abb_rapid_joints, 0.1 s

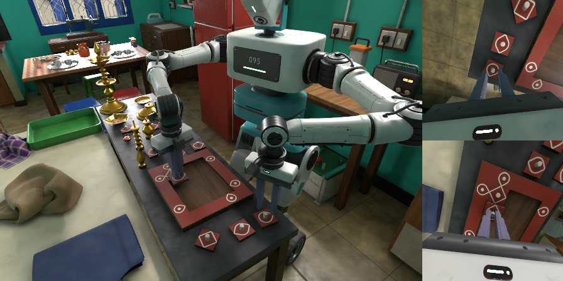R joints 90 13 -97 76 -88 84 -24, 510 -36 62, 0 -1 -100, -100 5 0, 12. L joints 83 59 -90 112 -95 86 -115, 421 271 54, 0 0 -100, 21 -98 0, 30. Torso joints 332. Base. Camera 885 550 634, -57 -62 -55, -71 70 -5
T_ROB_R: MoveAbsJ [90.4,12.8,-97.2,75.9,-88.1,83.6,-24.0], vmax, fine, tool0;
T_ROB_R: g_MoveTo 11.9;
T_ROB_L: MoveAbsJ [83.0,59.0,-89.6,111.7,-95.4,86.4,-115.1], vmax, fine, tool0;
T_ROB_L: g_MoveTo 29.9;
Set_torso [331.5];
Set_base [0.0,0.0,0.0];

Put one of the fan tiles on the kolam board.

T_ROB_R: MoveAbsJ [89.6,12.4,-97.4,75.3,-88.4,82.7,-24.2], vmax, fine, tool0;
T_ROB_R: g_MoveTo 8.8;
